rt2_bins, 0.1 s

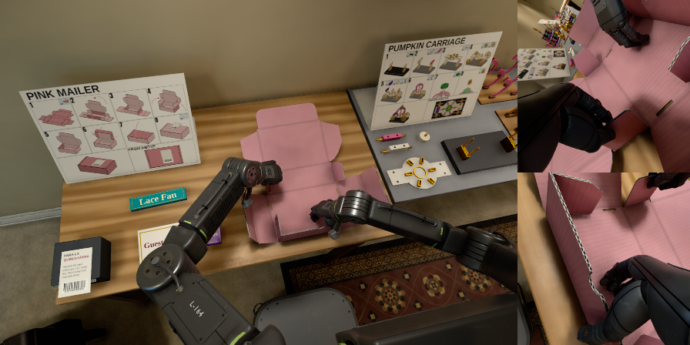R 376 -15 26, -32 -17 -93, 81 47 -36, 59, tips 14 2 104, 18 73 105, 4 73 105, -10 69 102, -23 71 92. L 529 132 75, 26 2 -96, -3 100 1, 0, tips 13 -34 103, 20 -44 105, 3 -45 104, -10 -38 99, -23 -42 92. Base. Camera 176 286 925, 41 -14 -90, -20 -98 6

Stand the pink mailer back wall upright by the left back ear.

0 128 128 128 128 128 128 71 128 128 128 128 128 128 128 128 128 128 128 128 128 128 128 121 128 126 128 114 128 255 128 128 128 128 129 128 128 129 128 128 128 128 128 129 128 128 128 128
